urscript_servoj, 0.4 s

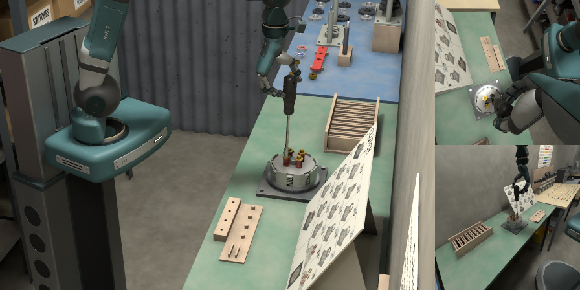R joints -39 10 101 70 170, 432 289 297, 38 45 -81, -53 -61 -59, 39, tips 15 19 124, 24 72 125, 6 74 125. Torso joints 663. Base. Camera 1182 -1097 1041, -50 71 -50, 83 56 -2
servoj([-0.6792, 0.1662, 1.7710, 1.2160, 2.9594])
rq_move(151)
set_thumb([0.015, 0.019, 0.124])
set_index([0.024, 0.072, 0.125])
set_middle([0.006, 0.074, 0.125])
set_torso([0.663])
set_base([0.000, 0.000, 0.0000])

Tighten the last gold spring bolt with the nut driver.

servoj([-0.6230, 0.1689, 1.7550, 1.2223, 2.2704])
rq_move(111)
set_thumb([0.015, 0.012, 0.124])
set_index([0.024, 0.082, 0.125])
set_middle([0.006, 0.082, 0.125])
set_base([0.000, 0.000, -0.0002])
